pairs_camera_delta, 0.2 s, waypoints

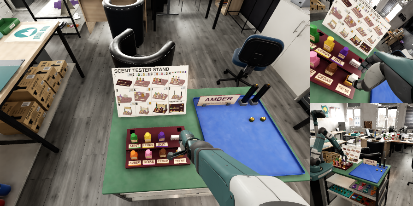R 121 197 651, -6 66 75, 10 -75 66, 36, tips 15 21 124, 21 72 125, 4 72 125. Base. Head 87 53. Camera 776, 0 -61 -80

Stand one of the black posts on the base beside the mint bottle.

position x=+1 y=-10 z=-12 rotation rx=-6.5 ry=+2.3 rz=+14.6 grip=+1 thumb thumb_x=+0 thumb_y=-1 thumb_z=+0 index index_x=+0 index_y=+0 index_z=+0 middle middle_x=+0 middle_y=-1 middle_z=+0 | base forward=+0 left=+0 turn_left=+0.0
